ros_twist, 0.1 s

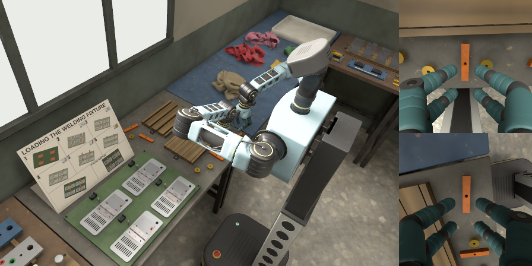R 329 -216 70, 0 0 -100, -98 20 0, 25, tips 19 -21 131, 19 21 131, -19 20 131, -19 -20 131. L 340 -35 69, 0 0 -100, -4 -100 0, 21, tips 19 19 131, 19 -19 131, -19 -19 131, -19 19 131. Base. Camera -69 912 1139, 34 -62 -70, -82 -57 10

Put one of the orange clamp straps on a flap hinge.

right_twist: {linear: {x: -0.003, y: -0.010, z: -0.001}, angular: {x: 0.00, y: 0.00, z: 0.00}}
right_gripper: {position: 0.025}
right_thumb: {thumb_x: 0.000, thumb_y: 0.000, thumb_z: 0.000}
right_index: {index_x: 0.000, index_y: 0.000, index_z: 0.000}
right_middle: {middle_x: 0.000, middle_y: 0.000, middle_z: 0.000}
right_ring: {ring_x: 0.000, ring_y: 0.000, ring_z: 0.000}
left_twist: {linear: {x: -0.003, y: -0.010, z: 0.001}, angular: {x: 0.00, y: 0.00, z: 0.00}}
left_gripper: {position: 0.021}
left_thumb: {thumb_x: 0.000, thumb_y: 0.000, thumb_z: 0.000}
left_index: {index_x: 0.000, index_y: 0.000, index_z: 0.000}
left_middle: {middle_x: 0.000, middle_y: 0.000, middle_z: 0.000}
left_ring: {ring_x: 0.000, ring_y: 0.000, ring_z: 0.000}
cmd_vel: {linear: {x: 0.000, y: 0.000}, angular: {z: 0.00}}
